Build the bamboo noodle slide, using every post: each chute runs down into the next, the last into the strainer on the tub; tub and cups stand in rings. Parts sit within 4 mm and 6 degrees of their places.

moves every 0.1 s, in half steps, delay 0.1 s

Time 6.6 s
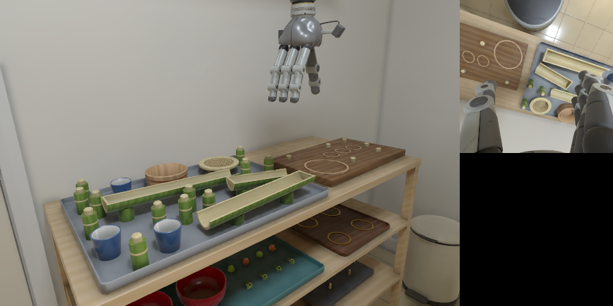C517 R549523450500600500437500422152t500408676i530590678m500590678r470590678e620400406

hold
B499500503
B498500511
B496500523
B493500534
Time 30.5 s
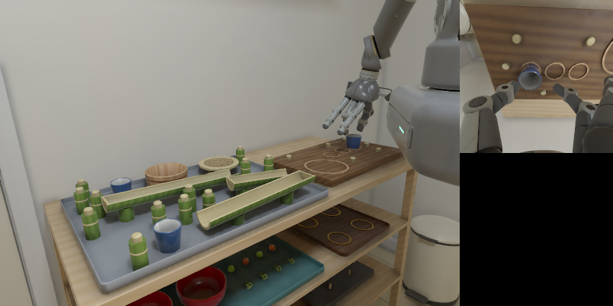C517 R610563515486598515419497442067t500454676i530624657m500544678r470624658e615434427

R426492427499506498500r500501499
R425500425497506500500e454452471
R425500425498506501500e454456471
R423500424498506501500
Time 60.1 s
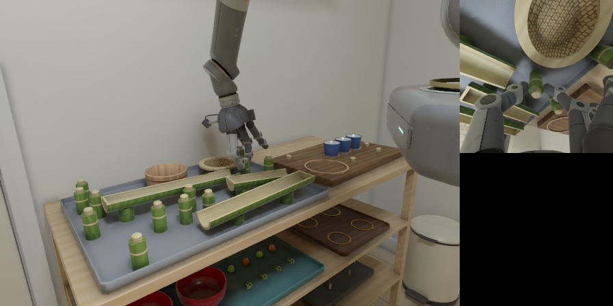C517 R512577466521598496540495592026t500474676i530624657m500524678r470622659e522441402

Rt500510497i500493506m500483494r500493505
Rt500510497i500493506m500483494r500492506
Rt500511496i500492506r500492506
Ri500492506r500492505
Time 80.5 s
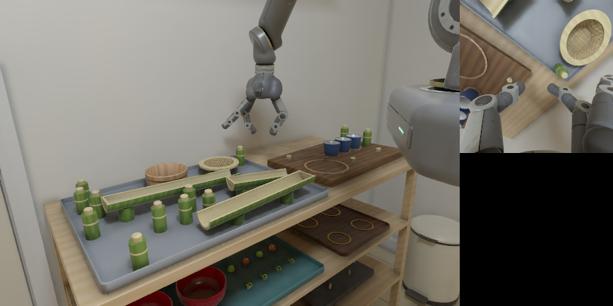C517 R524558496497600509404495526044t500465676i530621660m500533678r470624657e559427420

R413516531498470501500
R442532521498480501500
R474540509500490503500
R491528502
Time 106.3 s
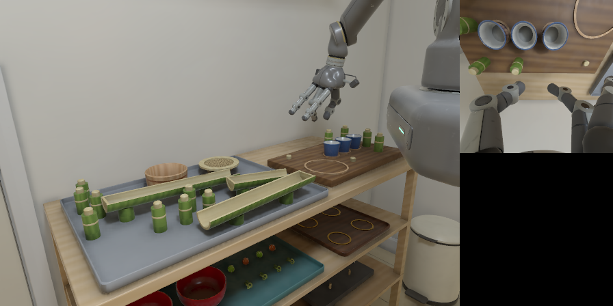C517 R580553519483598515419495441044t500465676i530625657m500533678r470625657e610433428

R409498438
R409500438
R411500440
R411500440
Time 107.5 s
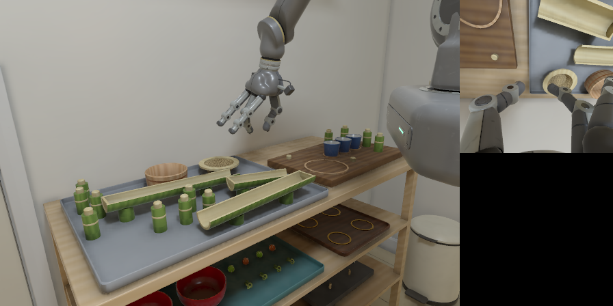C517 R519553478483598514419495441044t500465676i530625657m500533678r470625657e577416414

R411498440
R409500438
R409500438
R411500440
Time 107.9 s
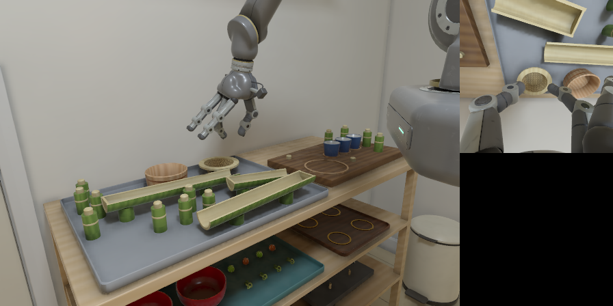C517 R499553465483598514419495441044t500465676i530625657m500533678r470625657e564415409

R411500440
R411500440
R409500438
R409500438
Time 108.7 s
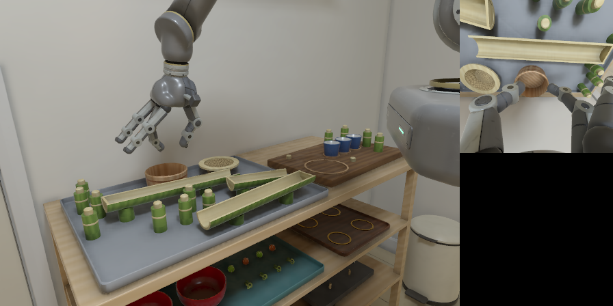C517 R459553437484598514419495441044t500465676i530625657m500533678r470625657e539420397

R409500438
R409498438
R411500440e452532481
R411502440e452536481
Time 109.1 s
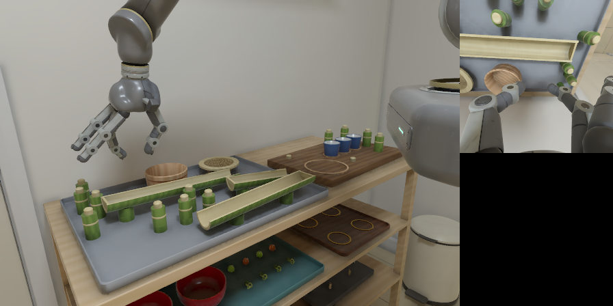C517 R441553425484598514419495441044t500465676i530625657m500533678r470625657e530425393

R416514443e448542476
R426534451e446550478
R447550464e454550487
R474556483e469540495
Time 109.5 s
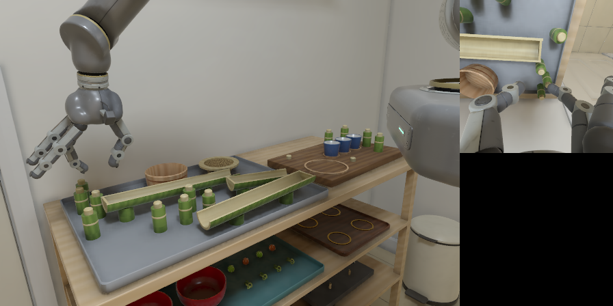C517 R423559413484598514419495441044t500465676i530625657m500533678r470625657e515438387

R492544497e484524500
Re494508502
R500502500
hold
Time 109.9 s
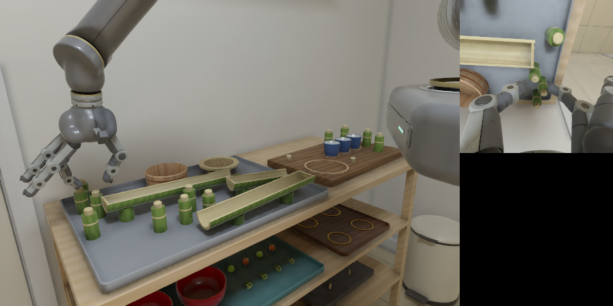C517 R422565412484598514419495441044t500465676i530625657m500533678r470625657e513441387

hold
R501524502
R501548502
R501556502
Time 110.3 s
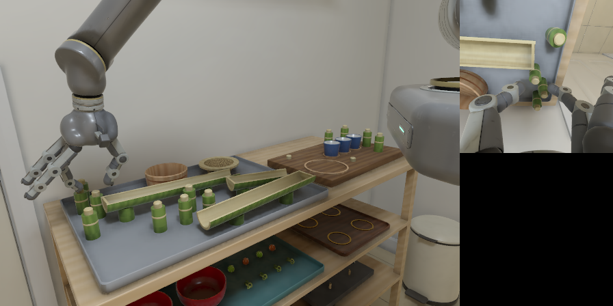C517 R422571412484598514419495441044t500465676i530625657m500533678r470625657e511444388

R500546500
R502528499
R500508500498500501500
hold
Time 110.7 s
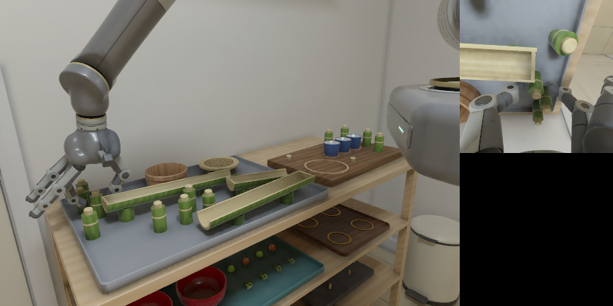C517 R422577412483598513419494441044t500465676i530625657m500533678r470625657e510448388

Rt500504500m500496500
Rt500511500m500488500
Rt500508500m500492500
Rt500503500i500499501m500495499r500498502
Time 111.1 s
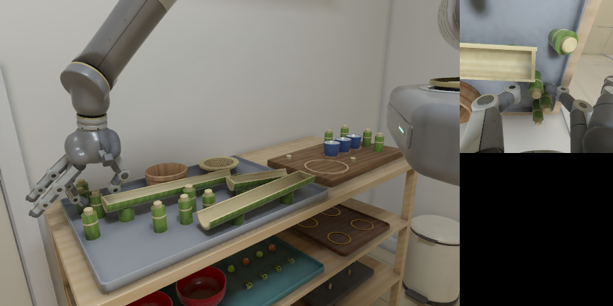C517 R422577412483598513419494441028t500472676i530625657m500525678r470625657e510448389

Ri500500499m500497500r500500501
Rt500503499i500499500m500494498r500499501
Rt500508497i500495504m500488496r500496504
Rt500513496i500493506m500484494r500492507
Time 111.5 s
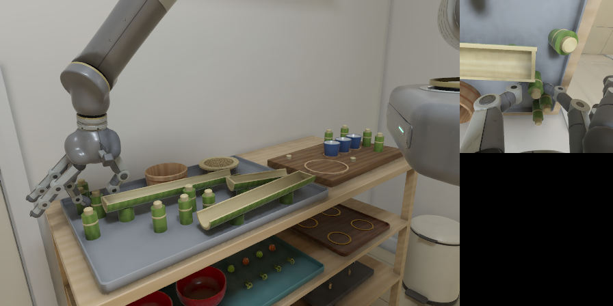C517 R422577412483598513419494441026t500473675i530623658m500522677r470622659e510448389

Ri500492506r500490508
Rt500511497i500492506r500491507
Ri500492505r500493505
Ri500492505r500495504
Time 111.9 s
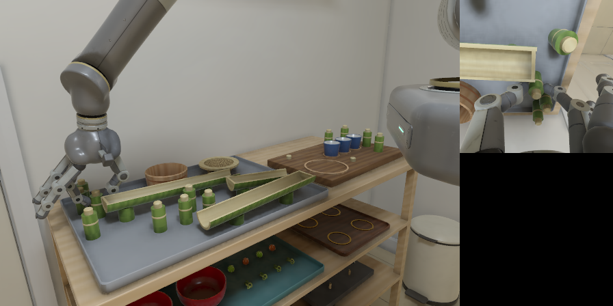C517 R422577412483598513419494441024t500474675i530612666m500522677r470612668e510448389

Ri500492505r500495503
Ri500492505r500497502
Ri500493504
Ri500492504
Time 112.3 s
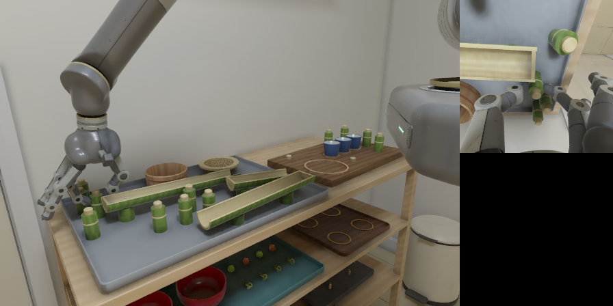C517 R422577412483598513419494441024t500474675i530603672m500522677r470604673e510448389

Ri500493504
hold
Ri500496502
hold
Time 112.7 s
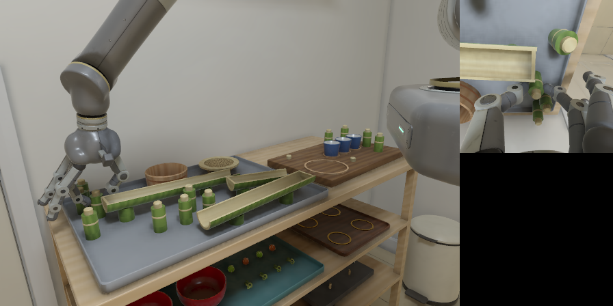C517 R422577412483598513419494441024t500474675i530595676m500522677r470605672e510448389

hold
R501470502
R505440503
R519418507
R537414513
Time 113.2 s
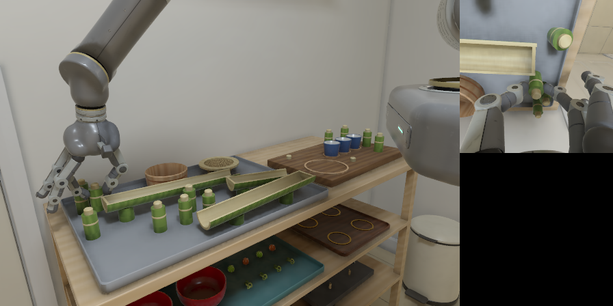C517 R423568413483598513420494441024t500474675i530594676m500522677r470605672e514440388

R558424524
R578444533
R591468538
R595486539
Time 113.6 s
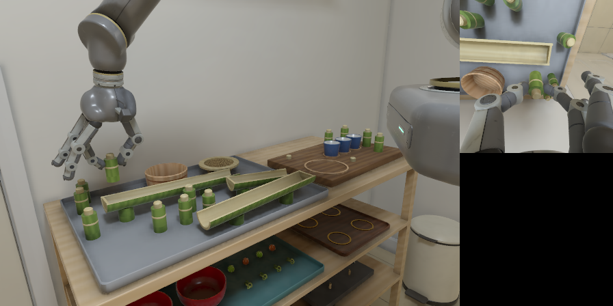C517 R437553418482598513420494441024t500474675i530594676m500522677r470605672e528425390

R598496540
R598500540
R598500540
R599500538
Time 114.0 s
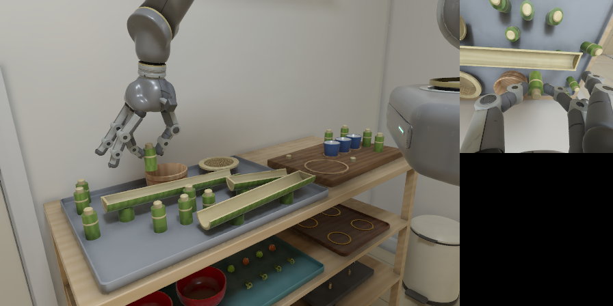C517 R459553427483598513420494441024t500474675i530594676m500522677r470605672e540417394

R599500538
R598500540
R598500540
R597500538
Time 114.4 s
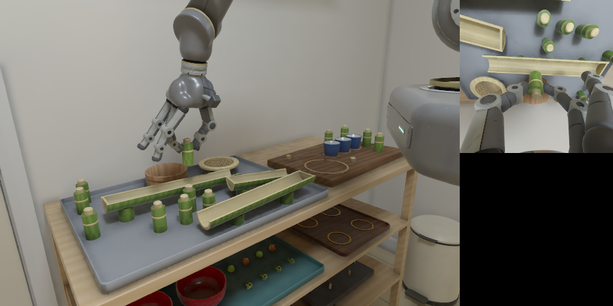C517 R481552436483598513420494441024t500474675i530594676m500522677r470605672e553411397

R597500538
R598500540502500499500
R598500540
R597500538
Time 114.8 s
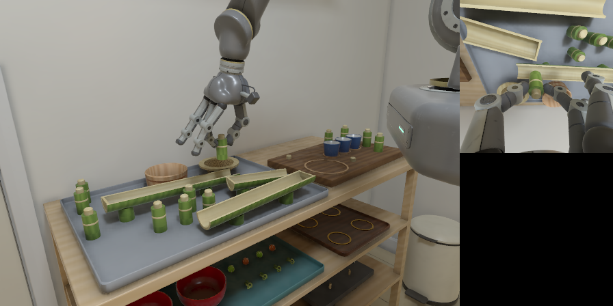C517 R502553445483598514420494441024t500474675i530594676m500522677r470605672e566408399

R597500538
R598500540
R598500540
R597500538
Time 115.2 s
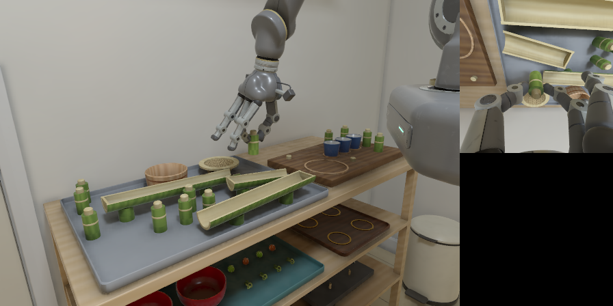C517 R521552452483598514420495441024t500474675i530594676m500522677r470605672e576406401

R597500538
R599502538
R599500538
R597500538
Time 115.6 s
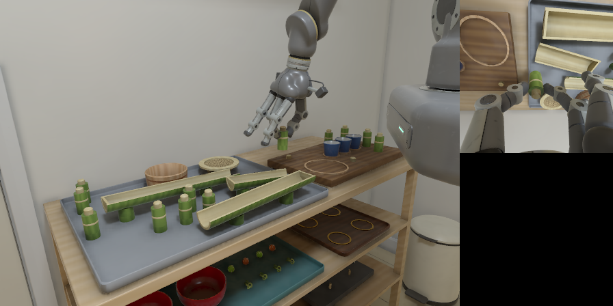C517 R546553462483598514420494441024t500474675i530594676m500522677r470605672e594407403

R597500538
R598500540
R598500540
R598500540
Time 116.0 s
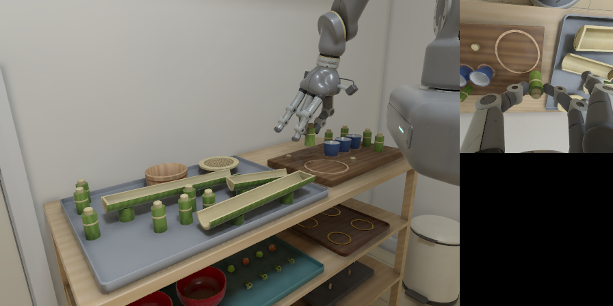C517 R567553471483598514420494441024t500474675i530594676m500522677r470605672e608409404

R597502538e547516502
R595506537e529514506
R588514535e520518514
R578524533e517522522
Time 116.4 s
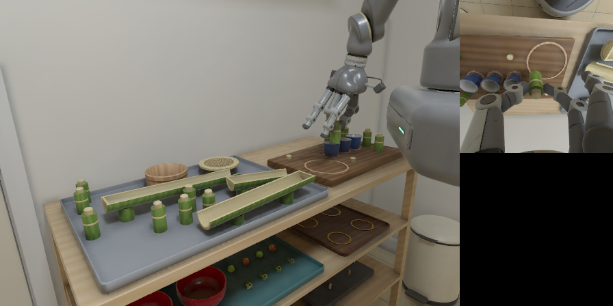C517 R589554479483598514420494441024t500474675i530594676m500522677r470605672e616413405

R562536526e518528527
R544546517e519530528
R525548507
R511544504
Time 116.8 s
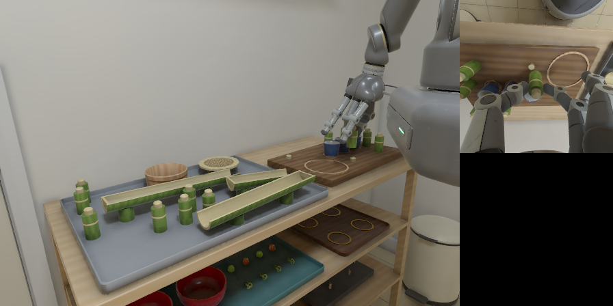C517 R600561484483598514420494441024t500474675i530594676m500522677r470605672e620419410

R503526500
R500508500
hold
hold
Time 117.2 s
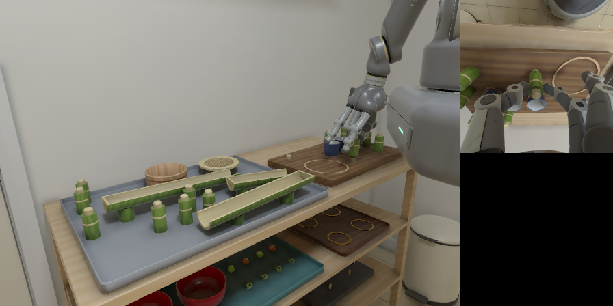C517 R602567484483598514420495441024t500474675i530594676m500522677r470605672e621422414

hold
R498502501
R497506500502500499500
R499508498
R500508500
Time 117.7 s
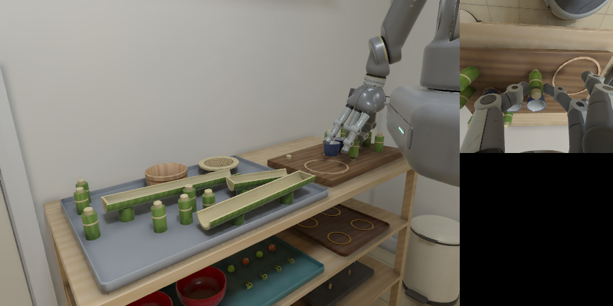C517 R602568484484598515420495441024t500474675i530594676m500522677r470605672e621422414

R500508500
R500508500
R500508500
R500508500
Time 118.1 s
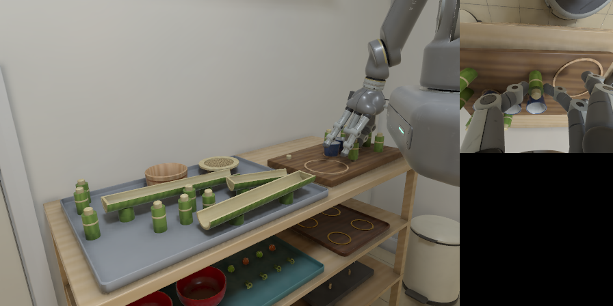C517 R602570484484598515420495441024t500474675i530594676m500522677r470605672e621424415

R500510500
R500508500
R500504500
hold
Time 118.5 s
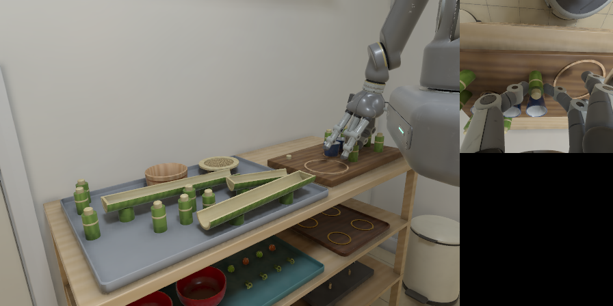C517 R602572484484598515420495441024t500474675i530594676m500522677r470605672e621425416

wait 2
Rt500508497m500489497r500502499
Rt500503499m500496499r500501500
Rt500499500m500501500
Rt500498500m500502500
Rt500497500m500503500
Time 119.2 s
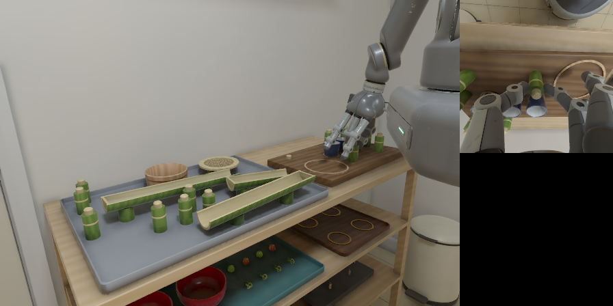C517 R602572484484598515420495441028t500473675i530594676m500524678r470605672e621425416

Rt500496500m500504500
Rt500495500i500514493m500505500r500509494
Ri500520489m500504500r500515489
Ri500520488m500503500r500511492
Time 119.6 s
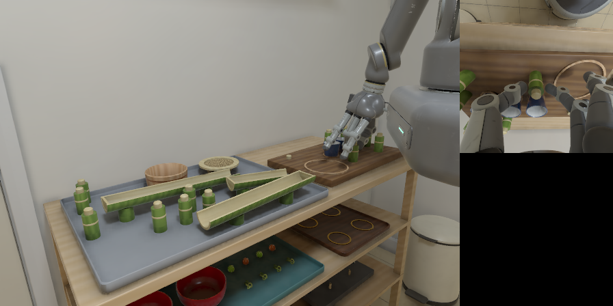C517 R602572484484598515420495441036t500469675i530602673m500528678r470609669e621425416

Ri500516489r500506495
Ri500511491r500506495
Ri500507494r500507494
hold
